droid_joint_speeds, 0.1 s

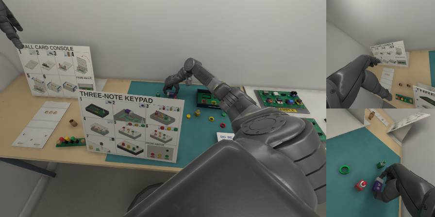R joints 35 45 -22 57 82 -68 -66, 514 -426 24, 0 0 -100, 66 75 0, 27, tips 15 17 124, 15 75 125, 7 44 68, -10 40 61, -21 40 55. L joints 88 1 -33 65 27 -109 31, 603 59 467, 0 0 -100, -100 0 0, 96, tips 15 12 123, 21 -106 124, 4 -106 125, -13 -107 122, -28 -104 102. Torso joints 361. Base. Head -35 52. Camera 57 -46 643, 49 -35 -80, -57 -82 0

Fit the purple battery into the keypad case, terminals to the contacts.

[-0.05, 0.08, 0.04, 0.17, -0.05, 0.03, 0.39, 0.87, 0.000, 0.000, 0.000, 0.000, 0.000, 0.000, 0.000, 0.000, 0.000, 0.000, 0.000, 0.000, 0.000, 0.000, 0.000, 0.00, 0.00, 0.00, 0.00, 0.00, 0.00, 0.00, 0.00, 0.000, 0.000, 0.000, 0.000, 0.000, 0.000, 0.000, 0.000, 0.000, 0.000, 0.000, 0.000, 0.000, 0.000, 0.000, 0.000, 0.000, 0.000, 0.00, 0.00, 0.00]
